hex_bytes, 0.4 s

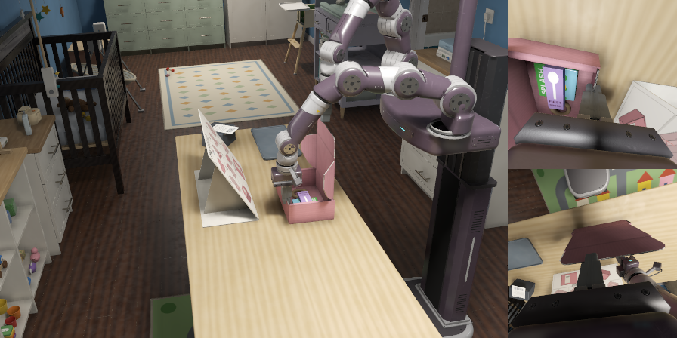R 217 654 1597, -8 100 -1, 15 0 -99, 0. L 74 890 1469, -2 99 13, -99 0 -14, 2. Base. Camera 961, -2 47 89, 100 4 0

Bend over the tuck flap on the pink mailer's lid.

6CF7FF8EC800800800FF8800800800800800800FFF800800800
